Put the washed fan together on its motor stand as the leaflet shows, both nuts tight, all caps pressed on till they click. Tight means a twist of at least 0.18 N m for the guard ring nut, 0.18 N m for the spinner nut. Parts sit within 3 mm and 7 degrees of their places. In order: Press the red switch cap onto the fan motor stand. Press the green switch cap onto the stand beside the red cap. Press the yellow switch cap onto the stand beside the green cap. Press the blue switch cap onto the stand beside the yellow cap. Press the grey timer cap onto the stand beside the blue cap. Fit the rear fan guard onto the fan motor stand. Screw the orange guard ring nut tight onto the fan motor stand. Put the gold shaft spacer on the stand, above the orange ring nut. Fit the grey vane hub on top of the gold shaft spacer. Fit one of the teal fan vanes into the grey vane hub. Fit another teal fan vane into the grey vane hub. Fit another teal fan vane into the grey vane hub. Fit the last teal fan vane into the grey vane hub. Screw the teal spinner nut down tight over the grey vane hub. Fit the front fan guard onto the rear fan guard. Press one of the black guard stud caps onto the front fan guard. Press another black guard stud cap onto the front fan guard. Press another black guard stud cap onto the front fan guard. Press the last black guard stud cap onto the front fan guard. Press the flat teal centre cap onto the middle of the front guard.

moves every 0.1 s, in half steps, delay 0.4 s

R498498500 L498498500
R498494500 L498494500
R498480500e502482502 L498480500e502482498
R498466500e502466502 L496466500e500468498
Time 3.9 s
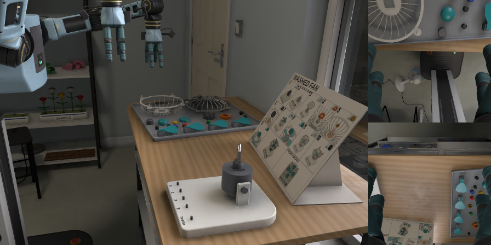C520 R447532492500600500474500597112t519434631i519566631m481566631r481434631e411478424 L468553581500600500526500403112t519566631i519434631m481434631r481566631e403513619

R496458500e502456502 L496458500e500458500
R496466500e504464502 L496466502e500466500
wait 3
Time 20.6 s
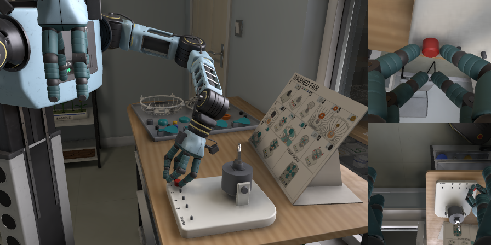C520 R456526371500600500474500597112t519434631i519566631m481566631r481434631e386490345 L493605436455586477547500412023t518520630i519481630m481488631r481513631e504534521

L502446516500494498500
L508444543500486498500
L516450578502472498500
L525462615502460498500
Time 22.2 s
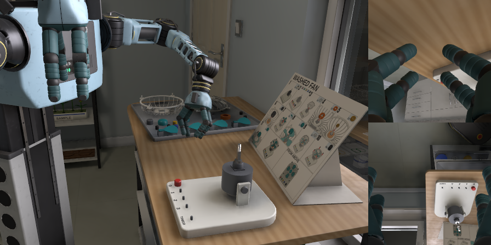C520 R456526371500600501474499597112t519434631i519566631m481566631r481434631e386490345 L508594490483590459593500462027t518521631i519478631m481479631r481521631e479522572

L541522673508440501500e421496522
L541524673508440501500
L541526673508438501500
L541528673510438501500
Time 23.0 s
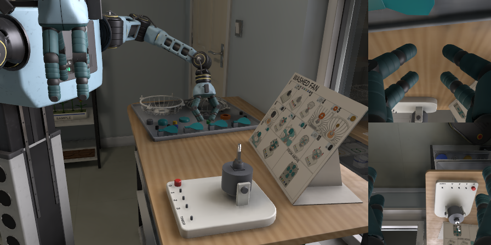C520 R456526371500600500474500597112t519434631i519566631m481566631r481434631e386490345 L522599541509592462597500525027t518521631i519478631m481479631r481521631e451519586

L514526564506478501500
hold
L503508514
L499502506502498498500
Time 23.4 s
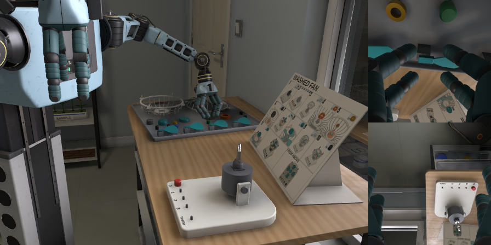C520 R456526371500600500474500597112t519434631i519566631m481566631r481434631e386489345 L528603564517593469587501550027t518521631i519478631m481479631r481521631e449518586

hold
hold
hold
L496518500
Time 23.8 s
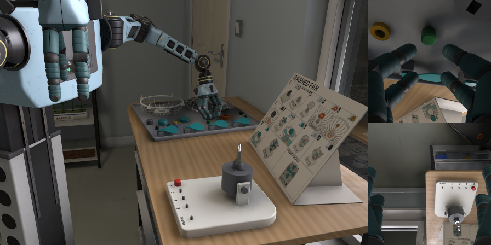C520 R456526371500600500474500597112t519434631i519566631m481566631r481434631e386490345 L529606570519594472583501556027t518521631i519478631m481479631r481521631e451519586

L496536500
L496536500
hold
hold
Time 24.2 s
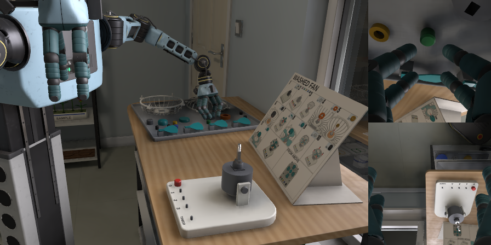C520 R456526371500600500474500597112t519434631i519566631m481566631r481434631e386490345 L529606570519594472583500556027t518521631i519478631m481479631r481521631e450519586

R496500500
hold
hold
hold
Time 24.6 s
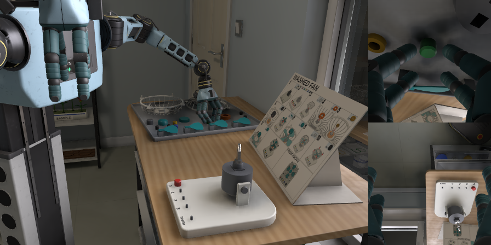C520 R456526371500600500474500597112t519434631i519566631m481566631r481434631e386489345 L529611570519594472583500556027t518521631i519478631m481479631r481521631e453520585

hold
L496498498
L496498496
hold
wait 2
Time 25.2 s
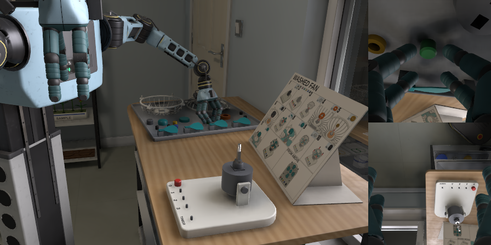C520 R456526371500600500474500597112t519434631i519566631m481566631r481434631e386490345 L529611570519594472583500556027t518521631i519478631m481479631r481521631e453520585

Lt500495500i500506500m500505500r500496500
hold
Lt500495500i500506500r500496500
Lt500495500i500506500m500505500r500496500
Lt500495500i500506500m500505500r500496500
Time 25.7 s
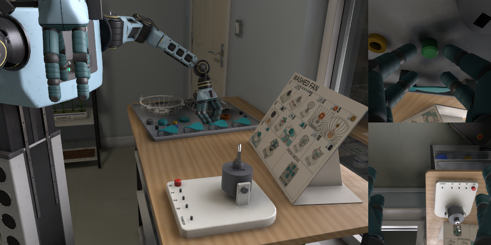C520 R456526371500600500474500597112t519434631i519566631m481566631r481434631e386490345 L529611570519594472583500556027t518521631i519478631m481479631r481521631e453520585

Lt500500499i500501499r500496500
Lt500501499m500505500r500496500
L498498498m500505500r500496500
Lr500496500
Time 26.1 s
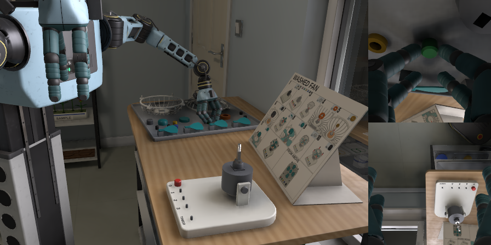C520 R456526371500600500474500597112t519434631i519566631m481566631r481434631e386490345 L529611570519594472583500556016t518516631i519484632m481483631r481517631e453520585

Lm500505500r500496500
L498498500m500505500r500496500
Lm500505500r500496500
Li500500501r500496500
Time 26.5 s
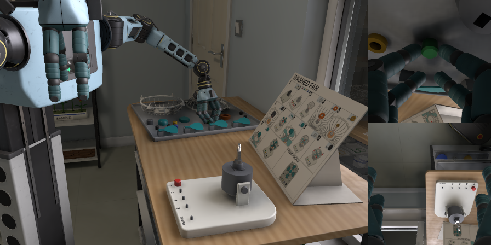C520 R456526371500600500474500597112t519434631i519566631m481566631r481434631e386490345 L529611570519594472583500556017t518517631i519484631m481489631r481513631e453520585

Lt500497499i500505498m500504498r500496498
Lt500493498i500512496m500510495r500490495
Lt500490496i500517493m500515491r500485492
Li500515494
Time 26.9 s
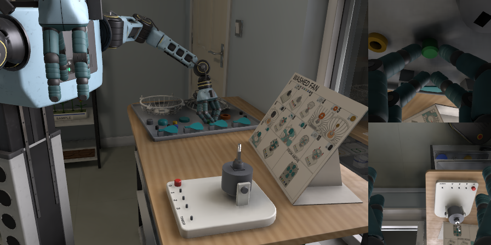C520 R456526371500600500474500597112t519434631i519566631m481566631r481434631e386490345 L529611570519594472583500556017t518517631i519484631m481494631r481509631e453520585

Lt500490496i500515494
hold
hold
hold
